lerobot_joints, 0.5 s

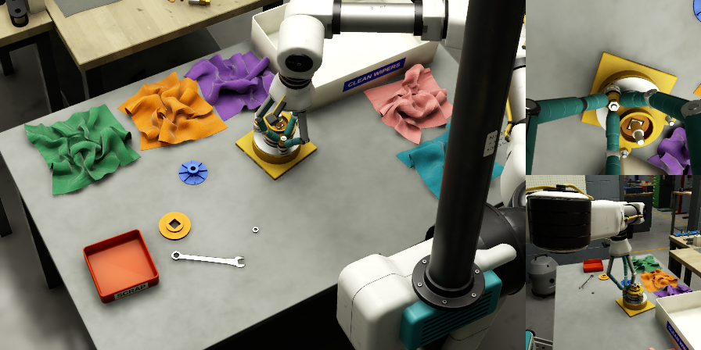R joints 100 36 -97 93 -97 81 -127, 602 -98 90, 9 -2 -100, 99 9 9, 14, tips 0 -13 199, 12 7 199, -12 6 199. Torso joints 195. Base. Camera -283 482 1468, 49 -30 -82, -45 -89 6
{"j1.pos": 100.0, "j2.pos": 36.0, "j3.pos": -96.6, "j4.pos": 93.2, "j5.pos": -97.4, "j6.pos": 80.9, "j7.pos": -127.0, "grip.pos": 8, "thumb_x.pos": 0.0, "thumb_y.pos": -13.3, "thumb_z.pos": 199.1, "index_x.pos": 11.8, "index_y.pos": 7.0, "index_z.pos": 199.3, "middle_x.pos": -12.0, "middle_y.pos": 6.4, "middle_z.pos": 199.2, "t1.pos": 195.2, "forward.pos": 0.0, "left.pos": 0.0, "turn_left.pos": 0.0}

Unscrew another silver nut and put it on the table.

{"j1.pos": 99.8, "j2.pos": 35.9, "j3.pos": -96.7, "j4.pos": 93.1, "j5.pos": -97.6, "j6.pos": 80.7, "j7.pos": -126.8, "grip.pos": 0, "thumb_x.pos": 0.0, "thumb_y.pos": -7.3, "thumb_z.pos": 199.1, "index_x.pos": 5.9, "index_y.pos": 3.6, "index_z.pos": 199.5, "middle_x.pos": -8.8, "middle_y.pos": 5.3, "middle_z.pos": 199.3, "t1.pos": 195.1, "forward.pos": 0.0, "left.pos": 0.1, "turn_left.pos": 0.0}
